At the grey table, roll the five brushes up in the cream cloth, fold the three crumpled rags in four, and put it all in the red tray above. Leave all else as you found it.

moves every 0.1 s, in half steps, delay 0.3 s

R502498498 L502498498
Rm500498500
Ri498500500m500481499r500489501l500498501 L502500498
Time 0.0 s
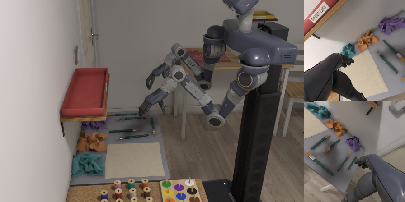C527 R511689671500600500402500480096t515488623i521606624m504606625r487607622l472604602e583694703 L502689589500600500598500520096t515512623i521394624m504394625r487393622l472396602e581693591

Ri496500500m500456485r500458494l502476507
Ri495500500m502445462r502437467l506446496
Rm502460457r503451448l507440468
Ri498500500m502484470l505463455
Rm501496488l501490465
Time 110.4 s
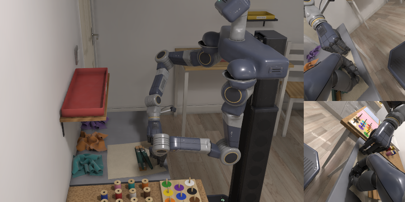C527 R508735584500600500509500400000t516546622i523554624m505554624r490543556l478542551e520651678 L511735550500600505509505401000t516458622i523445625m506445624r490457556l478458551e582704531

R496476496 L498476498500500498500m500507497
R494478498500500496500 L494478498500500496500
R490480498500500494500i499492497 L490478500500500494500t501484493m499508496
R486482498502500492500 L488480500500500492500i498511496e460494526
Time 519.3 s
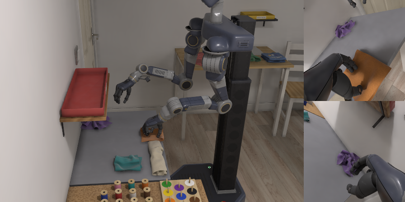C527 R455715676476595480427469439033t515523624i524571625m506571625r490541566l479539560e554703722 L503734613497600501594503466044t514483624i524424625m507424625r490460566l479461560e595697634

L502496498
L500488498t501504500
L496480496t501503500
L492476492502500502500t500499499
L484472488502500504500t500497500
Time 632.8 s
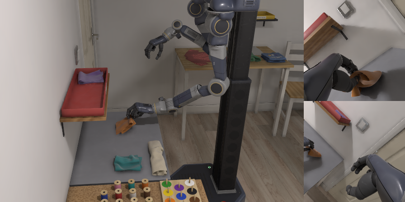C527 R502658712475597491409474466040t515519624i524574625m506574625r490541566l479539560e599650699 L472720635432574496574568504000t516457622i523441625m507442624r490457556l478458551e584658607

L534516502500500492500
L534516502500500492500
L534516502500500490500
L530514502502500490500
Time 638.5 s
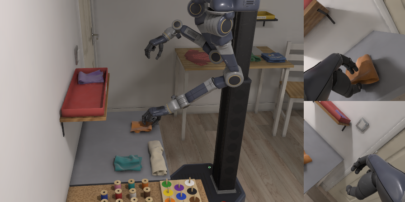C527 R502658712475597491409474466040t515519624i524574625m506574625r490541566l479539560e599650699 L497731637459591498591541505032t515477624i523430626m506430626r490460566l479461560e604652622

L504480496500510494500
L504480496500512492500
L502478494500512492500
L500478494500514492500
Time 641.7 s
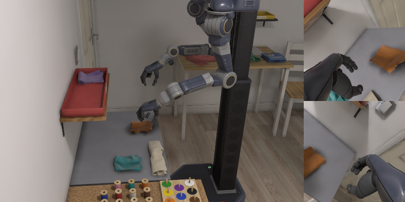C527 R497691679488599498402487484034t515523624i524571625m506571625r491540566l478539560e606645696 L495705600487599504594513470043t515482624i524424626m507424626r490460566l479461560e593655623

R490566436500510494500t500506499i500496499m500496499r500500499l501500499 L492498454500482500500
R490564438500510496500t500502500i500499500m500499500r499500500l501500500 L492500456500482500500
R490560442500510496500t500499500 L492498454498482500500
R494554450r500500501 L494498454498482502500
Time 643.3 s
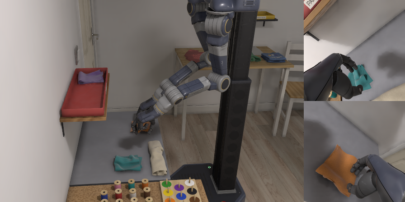C527 R492731646498600500400498500030t515525624i524569625m506569625r490540566l479539560e583650683 L490703571486599499599514508043t515482624i524424626m507424626r490460566l479461560e584658617

R502510502
R500508502
hold
hold
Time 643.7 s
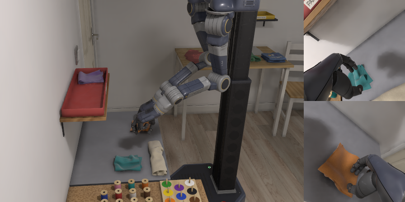C527 R492734646497600500400497500029t515525624i524569625m506569625r490540566l479539560e582651682 L490703571486599499599514508043t515482624i524424626m507424626r490460566l479461560e584658617

Rt500500501m500501501
hold
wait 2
L502496502
Rm500502501
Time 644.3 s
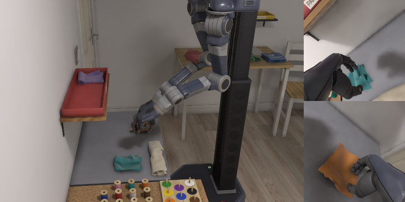C527 R492734646497600500400497500029t515524625i524569625m506569625r490540566l479539560e582650682 L490703571486599499599514508043t515482624i524424626m507424626r490460566l479461560e584658617

hold
Rt500499499
hold
R504504506
R502504516
R500504526
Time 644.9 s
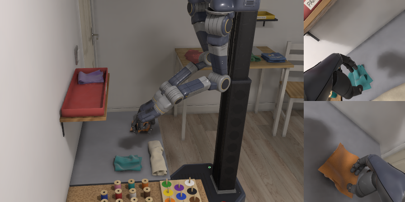C527 R492734646497600500400497500030t515524624i524569625m506569625r490540566l479539560e582651682 L490703571486599499599514508043t515482624i524424626m507424626r490460566l479461560e584658617

R500504534 L500498504
R500504536t499499501m500502501
R500502534
R500502534
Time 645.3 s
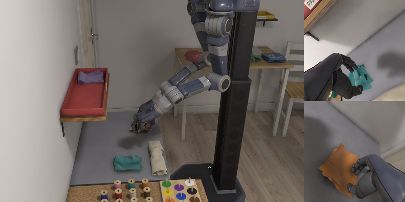C527 R492734649497600500400497499030t516524624i524569625m506569625r490540566l479539560e583651685 L490703571486599499599514508043t515482624i524424626m507424626r490460566l479461560e584658617

R500504534
R500504534
R500504534
R498504532t498498500
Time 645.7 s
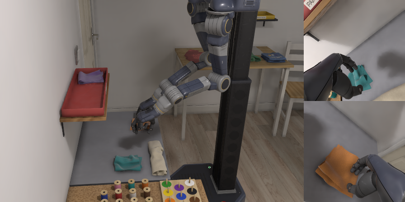C527 R492734654497600500400497500029t516525624i524569625m506569625r490540566l479539560e583652688 L490703571486599499599514508043t515482624i524424626m507424626r490460566l479461560e584658617

R498504534
R500504534
R500504534
R500504534
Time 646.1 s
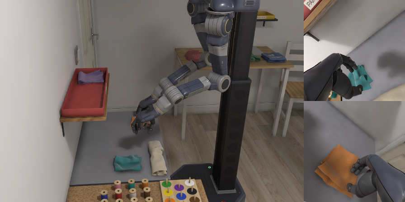C527 R491734660497600500400497500029t516525624i524569625m506569625r490540566l479539560e584654692 L490703571486599499599514508043t515482624i524424626m507424626r490460566l479461560e584658617

R500504534
R500504532
R500504532
R500502534
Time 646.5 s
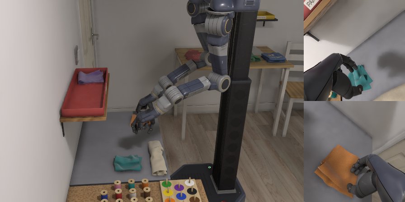C527 R490734667497600500400497500030t515525624i524569625m506569625r490540566l479539560e585655697 L490703571486599499599514508043t515482624i524424626m507424626r490460566l479461560e584658617

R500504534
R498504530
R500502522
hold
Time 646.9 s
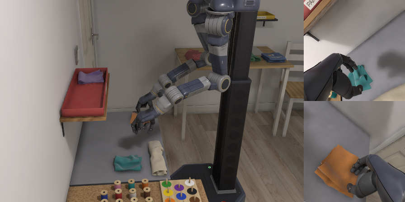C527 R490734673497600500400497500030t515525624i524569625m506570625r490540566l479539560e586655698 L490703571486599499599514508043t515482624i524424626m507424626r490460566l479461560e584658617

Rt499498501
hold
hold
R502504502500488500500
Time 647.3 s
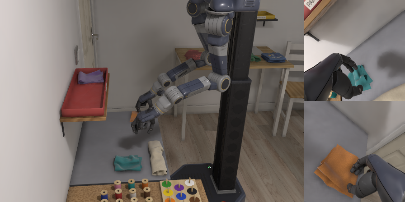C527 R490734677497600500400497500030t515524624i524569625m506570625r490540566l479539560e587655699 L490703571486599499599514508043t515482624i524424626m507424626r490460566l479461560e584658617

R500504502500474500500
R500504502500468500500
R498504502500466500500t499498500
R496504502500466500500m501501500
R498504500500468500500
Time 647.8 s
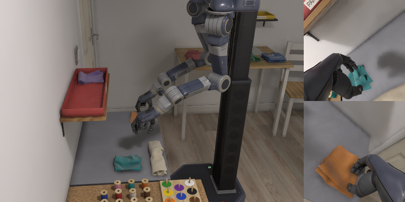C527 R489734677497600500400497490030t515524625i524569625m506570625r490540566l479539560e586655703 L490703571486599499599514508043t515482624i524424626m507424626r490460566l479461560e584658617

R498504500500468500500t499499499
R498504500500466500500
R498504500500466500500m500501501
R500502498498468500500t498500500
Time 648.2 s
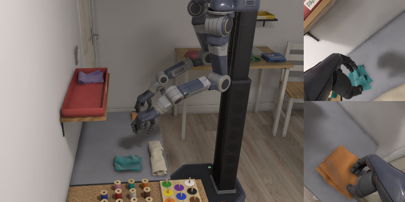C527 R489734677498600499407498464031t515523625i524569625m507569625r490540566l479539560e582657710 L490703571486599499599514508043t515482624i524424626m507424626r490460566l479461560e584658617

R500502496498466500500t499502500i500498500m499499500
R502502494500466500500t500507499i500496499m499497499r500500498l500500498
R502502492500466500500t501511498i499494499m500496499r500500497l500500497
R504502490498466500500t501508499i500496499
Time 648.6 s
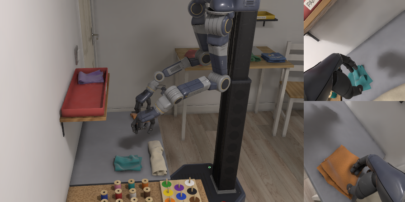C527 R488734676498600499416498445031t515523624i524569625m507569625r490540566l479539560e580658712 L490703571486599499599514508043t515482624i524424626m507424626r490460566l479461560e584658617

R504500490498466500500t500503500i500499500m500499500r500500497l501500497
R504500492500468500500t500499500r500500497
R504500492500468500500t500498501l500501498
R504500492500468500500m500500501r499501499
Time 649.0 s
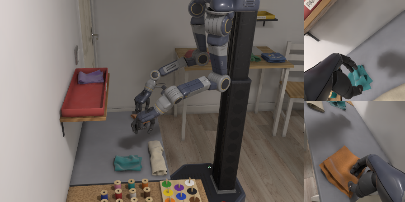C527 R488735675498600498433497426018t516531623i523564624m506565624r490540563l479539557e575658713 L490703571486599499599514508043t515482624i524424626m507424626r490460566l479461560e584658617

R504500490500468500500t500498501r499501500l500501500
R504502490498470500500r500500502l500500502 L502500500
R506502488498470500500
R508502484500472500500r500500502
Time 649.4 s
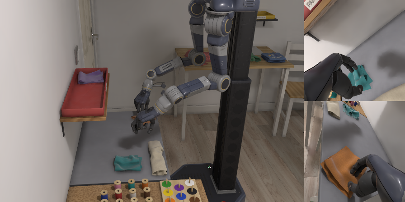C527 R488734673499600498455498411021t515529624i523564625m506564625r490541560l479540555e568659715 L490703571486599499599514508043t515482624i524424626m507424626r490460566l479461560e585658617

R508502482500474500500l500500501
R508502480500474500500r500500501
R510502480500474500500r500500501l501500501
R510502480500474498500r500500501
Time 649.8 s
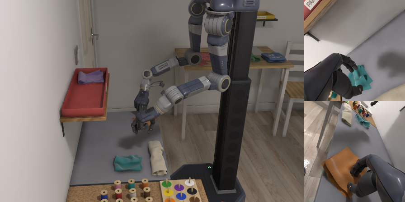C527 R489734670499600498473498404022t515527624i523564625m506564625r490541562l479540556e563659716 L490703571486599499599514508043t515482624i524424626m507424626r490460566l479461560e585658617

R510502482498474498500r500500501
R510502482498474500500l500500501
R510502480500474500500i500500501
R508502482500476500500
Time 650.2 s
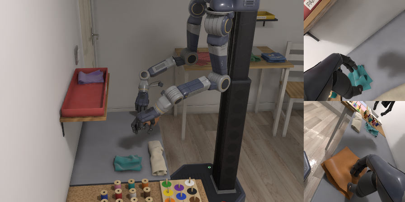C527 R491734666500600498495498400022t515527624i523564625m506564625r490541564l479540558e556658717 L490703571486599499599514508043t515482624i524424626m507424626r490460566l479461560e585658617

R506502488498486500500
hold
hold
R504502500500500500500
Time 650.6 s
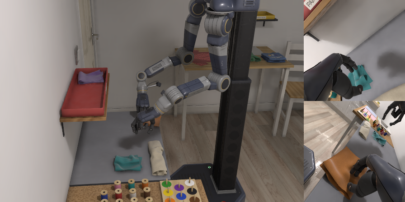C527 R492734662500600498512498401022t515527624i523564625m506564625r490541564l479540558e551657717 L490703571486599499599514508043t515482624i524424626m507424626r490460566l479461560e585658617

R502502500500498500500
R504502500500492500500i500501500m500501500r500500501
R504502500500488500500t500498500i500504500m500504500l500499501
R504502500500486500500t500497500i500506500m500505500r500500501
R504502500500484500500
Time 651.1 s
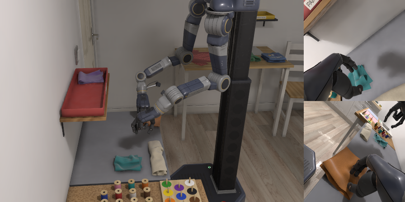C527 R492734662500600497514497401022t515527624i523564626m506564625r490541564l479540558e550657717 L490703571486599499599514508043t515482624i524424626m507424626r490460566l479461560e585658617

R502502500500484500500t500497500i501504500m500503500
R502500502500484500500t499496501i501503500r500500501
R502500502500484500500i501503500
R504500500500484500500i500501500
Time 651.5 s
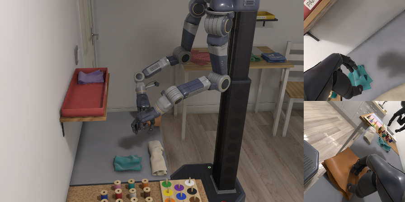C527 R493734662501600498526498404028t516526624i523569625m506569625r490541565l478539559e546656716 L490703571486599499599514508043t515482624i524424626m507424626r490460566l479461560e585658617

Rt499497500i500499500
hold
R500502502
Rt499498500
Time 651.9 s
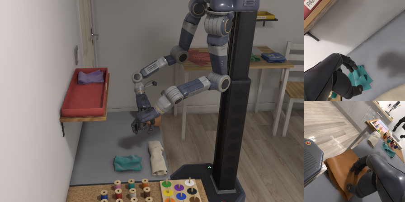C527 R493734662501600498536498407032t516524625i524572625m506570625r490541566l478539559e543655716 L490703571486599499599514508043t515482624i524424626m507424626r490460566l479461560e585658617

hold
Rt498498500
R502500502
R502492502
R502484502
R502480502t500500501
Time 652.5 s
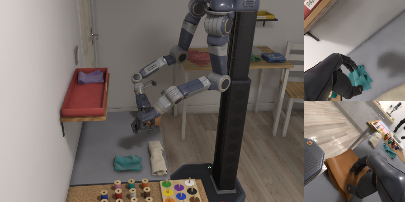C527 R493734662501600498537498407032t515523624i524570625m506570625r490541566l478539559e542655716 L490703571486599499599514508043t515482624i524424626m507424626r490460566l479461560e585658617

R502480502t501501500
R502478506498502500500t501502500
R502478510498508500500
R502476518498516500500
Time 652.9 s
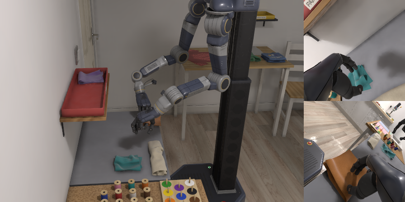C527 R493732662501600498537498407034t514521624i524570625m506570625r490541566l478539559e544655716 L490703571486599499599514508043t515482624i524424626m507424626r490460566l479461560e585658617

R502474524498520500500t501500500i500501500m500501501
R502474530496526500500
R504474534494530500500t500499500m500501500
R504474534494532500500
